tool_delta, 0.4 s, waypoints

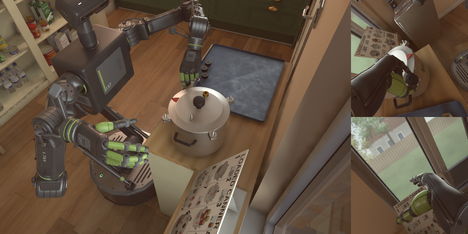R -113 486 356, 92 25 29, 34 -20 -92, 96, tips 15 -12 123, 21 106 124, 4 106 125, -13 107 122, -28 104 102. L 17 704 784, 1 100 0, 34 -1 94, 17, tips 16 -25 124, 16 -70 125, 6 -45 63, -10 -43 56, -22 -42 51. Base. Camera 898, -3 77 64, 100 4 0

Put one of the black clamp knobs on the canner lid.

R499501500 L501499502501501579485t499484495i502518495m500500500r500500500l500500500 B500500500
